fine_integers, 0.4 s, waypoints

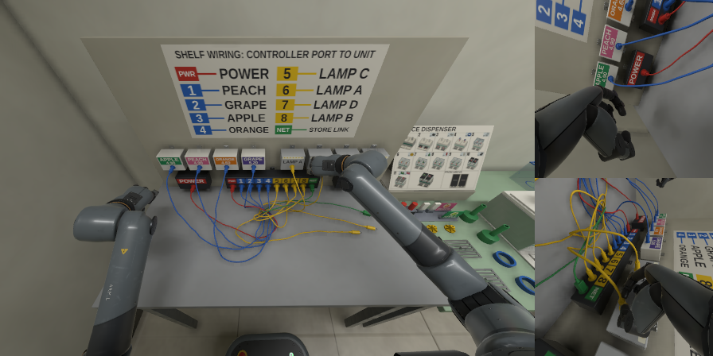R 643 -216 165, 75 -19 -63, 19 98 -8, 0, tips 15 34 108, 25 56 109, 6 46 63, -14 43 57. L 498 402 141, 29 52 -81, -95 25 -17, 16, tips 17 -24 108, 26 -68 109, 6 -44 75, -13 -40 66. Base. Camera 134 -3 621, 71 -2 -70, -3 -100 0
64332,-21599,16537,1749,22587,-1893,44,1512,3380,10824,2473,5588,10909,560,4560,6328,-1354,4263,5654,49795,40154,14063,-16002,19691,3106,1576,1724,-2371,10810,2589,-6825,10948,560,-4368,7477,-1313,-4048,6632,0,0,0

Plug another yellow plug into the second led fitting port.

63932,-21589,16537,1742,22597,-1891,0,2052,5478,9602,2273,3686,9535,560,4558,6337,-1364,4259,5663,49602,40181,14088,-15939,19665,3105,1576,1737,-2318,10809,2599,-6771,10939,560,-4366,7437,-1340,-4096,6518,0,0,0
